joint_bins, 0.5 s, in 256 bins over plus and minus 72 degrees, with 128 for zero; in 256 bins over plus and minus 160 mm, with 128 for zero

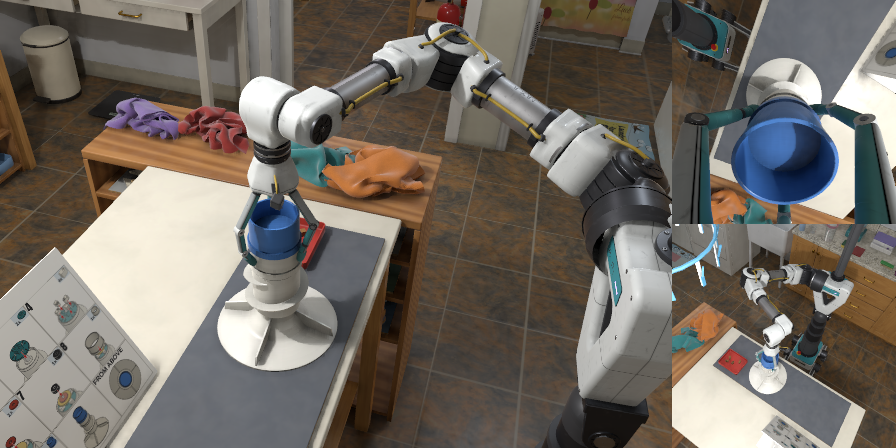R joints 112 33 -98 99 106 -90 73, 599 -107 210, 0 0 -100, 99 -13 0, 83, tips 0 -47 199, 40 24 199, -43 25 199. Torso joints 348. Base. Camera 322 717 979, 15 -76 -63, -97 -23 4

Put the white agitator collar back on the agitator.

128 128 128 128 128 128 128 131 128 107 130 151 143 132 103 144 132 128 128 128 128
